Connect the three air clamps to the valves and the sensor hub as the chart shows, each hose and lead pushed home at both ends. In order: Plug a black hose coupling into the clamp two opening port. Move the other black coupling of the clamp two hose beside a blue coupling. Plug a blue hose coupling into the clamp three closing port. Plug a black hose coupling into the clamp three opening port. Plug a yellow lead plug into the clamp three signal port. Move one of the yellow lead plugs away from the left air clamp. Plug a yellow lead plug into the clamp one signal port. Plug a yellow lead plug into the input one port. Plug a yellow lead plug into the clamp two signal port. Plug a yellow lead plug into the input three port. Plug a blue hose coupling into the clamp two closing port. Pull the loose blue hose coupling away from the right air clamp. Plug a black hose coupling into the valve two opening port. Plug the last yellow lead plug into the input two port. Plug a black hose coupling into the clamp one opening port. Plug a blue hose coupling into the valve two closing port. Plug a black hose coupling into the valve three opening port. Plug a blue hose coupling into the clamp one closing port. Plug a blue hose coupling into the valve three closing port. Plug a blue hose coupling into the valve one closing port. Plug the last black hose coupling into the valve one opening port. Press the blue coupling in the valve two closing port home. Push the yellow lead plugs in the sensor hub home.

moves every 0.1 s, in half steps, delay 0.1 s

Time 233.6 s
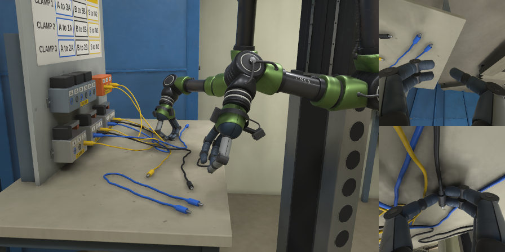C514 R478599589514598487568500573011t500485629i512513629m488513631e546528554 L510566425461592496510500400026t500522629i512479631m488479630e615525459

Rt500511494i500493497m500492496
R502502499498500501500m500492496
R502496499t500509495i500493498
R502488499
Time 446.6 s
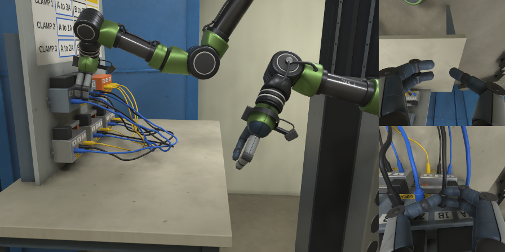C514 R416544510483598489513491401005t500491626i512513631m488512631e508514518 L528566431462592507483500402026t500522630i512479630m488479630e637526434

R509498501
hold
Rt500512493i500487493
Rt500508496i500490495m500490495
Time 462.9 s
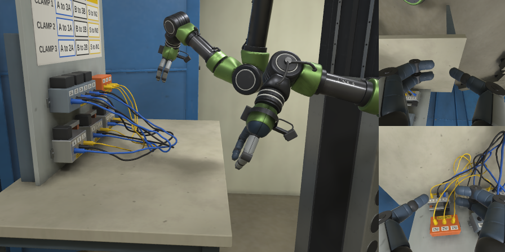C514 R474537586470595499494497400046t500468630i512531630m488531631e554528530 L528566431462592507483500402026t500522630i512479630m488479630e637526434

hold
hold
hold
hold
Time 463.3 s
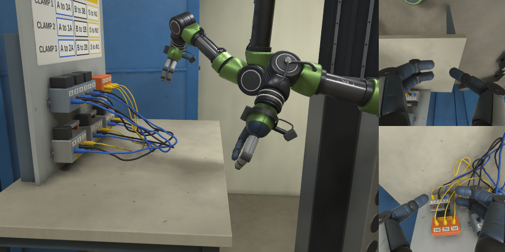C514 R476537586470595499494497400046t500468630i512531630m488531631e555528530 L527566431462592507483500402026t500522630i512479630m488479630e637526434

R502498499
hold
hold
hold
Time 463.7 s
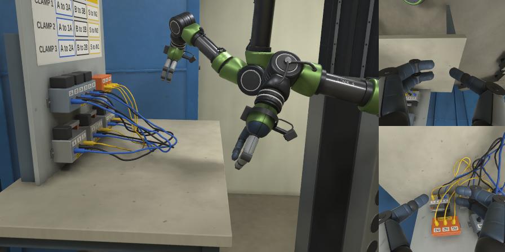C514 R476537586470595499494497400046t500468630i512531630m488531631e555528530 L527566431462592507483500402026t500522630i512479630m488479630e637526434

hold
hold
hold
hold
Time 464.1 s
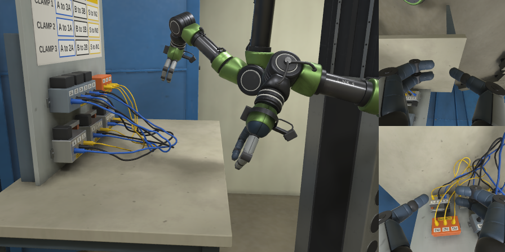C514 R476537586470595499494497400046t500468630i512531630m488531631e555528530 L527566431462592507483500402026t500522630i512479630m488479630e637526434

done
